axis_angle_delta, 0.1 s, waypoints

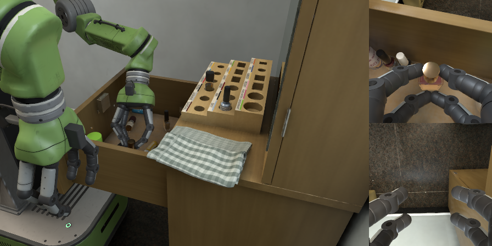R 452 -363 207, 0 0 -100, 0 100 0, 50, tips 18 -33 147, 18 33 147, -18 33 147, -18 -33 147. L 433 -108 102, 15 -62 -77, -97 -22 -1, 13, tips 18 15 146, 18 -14 146, -18 -4 146, -18 7 146. Base. Camera 725 -613 564, -24 78 -57, 95 30 1

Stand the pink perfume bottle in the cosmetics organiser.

right position: 0.0 0.0 0.0; rotation: 0.34 -0.91 0.23 0.2; gripper: 5.0; thumb: 0.0 -0.1 0.0; index: 0.0 0.0 0.0; middle: 0.0 0.0 0.0; ring: 0.0 0.0 0.0
left position: 0.5 0.6 2.0; rotation: 0.37 0.59 -0.72 0.8; gripper: 0.0; thumb: 0.0 -0.9 -0.3; index: 0.0 1.3 -0.5; middle: 0.0 1.3 -0.6; ring: 0.0 -1.1 -0.5
base: 0.0 0.0 0.0
